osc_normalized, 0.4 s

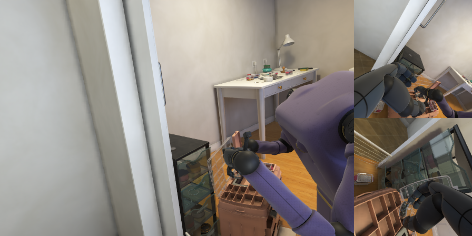R 523 -266 478, -13 -35 -93, 99 -9 -10, 27, tips 15 16 105, 26 59 107, 7 59 107. L 544 101 771, -53 -81 -25, -85 49 20, 45, tips 16 -10 106, 26 -71 107, 7 -71 107. Camera 655 947 1142, 12 -96 -25, -99 -9 -13

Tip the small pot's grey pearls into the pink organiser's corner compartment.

[-0.131, 0.024, -0.146, 0.056, 0.031, -0.125, 0.70, 0.000, 0.000, 0.000, 0.000, 0.000, 0.000, 0.000, 0.000, 0.000, 0.001, 0.002, 0.001, 0.000, 0.000, 0.000, -0.10, 0.000, 0.000, 0.000, 0.000, 0.000, 0.000, 0.000, 0.000, 0.000]
